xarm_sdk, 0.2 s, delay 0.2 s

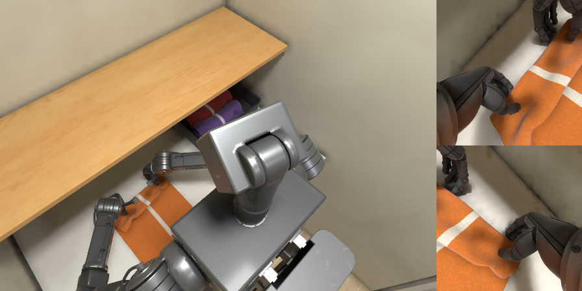R 509 5 23, -17 6 -98, 97 16 -16, 32, tips 12 17 105, 18 61 105, 3 62 105, -10 62 102, -23 63 92. L 491 160 22, -17 -6 -98, -97 18 16, 32, tips 13 -17 105, 17 -62 105, 3 -61 105, -11 -62 102, -24 -64 92. Base. Camera -37 185 1078, 39 -40 -83, -69 -73 3
right.set_servo_cartesian([508.5, 5.3, 23.4, -171.0, -4.9, 98.7])
right.set_gripper_position(337)
right.move_thumb(12.5, 16.9, 104.5)
right.move_index(17.7, 61.5, 105.2)
right.move_middle(3.4, 61.5, 105.3)
right.move_ring(-10.3, 61.7, 102.0)
right.move_little(-22.9, 63.4, 91.6)
left.set_servo_cartesian([490.5, 160.1, 21.6, 171.0, -4.9, -99.5])
left.set_gripper_position(337)
left.move_thumb(12.8, -16.9, 104.7)
left.move_index(17.3, -61.6, 105.5)
left.move_middle(3.1, -61.4, 105.0)
left.move_ring(-10.8, -61.9, 102.1)
left.move_little(-23.5, -63.6, 91.6)
base.move(0.0, 0.0, 0.0)

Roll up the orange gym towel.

right.set_servo_cartesian([508.8, 5.2, 16.5, -171.1, -4.9, 98.8])
right.set_gripper_position(335)
right.move_thumb(12.4, 17.1, 104.5)
right.move_index(17.7, 61.4, 105.3)
right.move_middle(3.4, 61.4, 105.4)
right.move_ring(-10.3, 61.2, 102.0)
right.move_little(-22.8, 62.8, 91.6)
left.set_servo_cartesian([491.0, 159.7, 15.7, 171.1, -4.9, -99.4])
left.set_gripper_position(328)
left.move_thumb(12.7, -17.0, 104.7)
left.move_index(17.4, -60.5, 105.5)
left.move_middle(3.1, -61.3, 105.0)
left.move_ring(-10.8, -61.8, 102.1)
left.move_little(-23.5, -62.6, 91.6)
